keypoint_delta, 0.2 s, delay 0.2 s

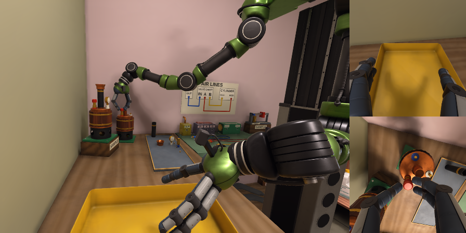R -310 152 1023, 1 100 2, 81 -2 58, 20, tips 0 -19 145, 12 17 146, -12 18 146. L 3 212 294, -81 57 -9, -9 3 100, 126, tips 0 75 145, 12 -74 147, -12 -74 147. Base. Camera 361, 1 18 98, 100 -6 0

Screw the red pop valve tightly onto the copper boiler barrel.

R501504502525500485472501507t500499501i500493501m500492501 L499500500 B500500500
